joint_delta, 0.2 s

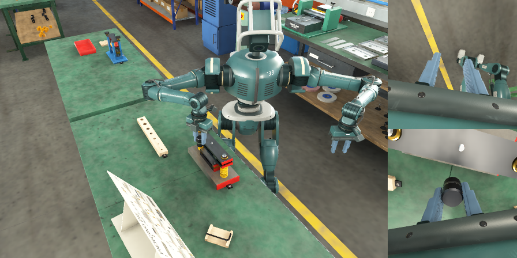R joints 91 64 -79 119 -84 100 -91, 386 -267 190, 0 -1 -100, 54 84 0, 31. L joints 83 74 -78 113 90 -95 -139, 400 350 150, 0 0 -100, 3 -100 0, 40. Torso joints 383. Base. Camera 1452 -200 1067, -79 -7 -61, -6 100 -4

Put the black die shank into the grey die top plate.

R505452510514517505537469 L500500500501500500500500 B500500500
